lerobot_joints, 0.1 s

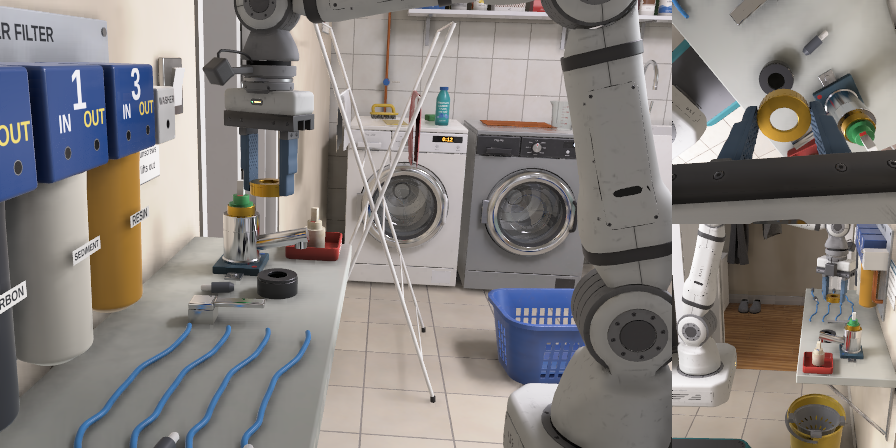R joints 10 8 93 0 80 -69, 514 -81 150, 0 1 -100, 86 -52 -1, 48. Torso joints 302. Camera 424 739 311, 0 -97 -25, -100 -1 3
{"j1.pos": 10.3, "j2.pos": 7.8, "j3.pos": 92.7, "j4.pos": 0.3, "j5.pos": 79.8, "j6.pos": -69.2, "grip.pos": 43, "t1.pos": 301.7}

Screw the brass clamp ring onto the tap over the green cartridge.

{"j1.pos": 13.2, "j2.pos": 10.5, "j3.pos": 87.1, "j4.pos": 0.3, "j5.pos": 82.5, "j6.pos": -88.0, "grip.pos": 35, "t1.pos": 301.7}
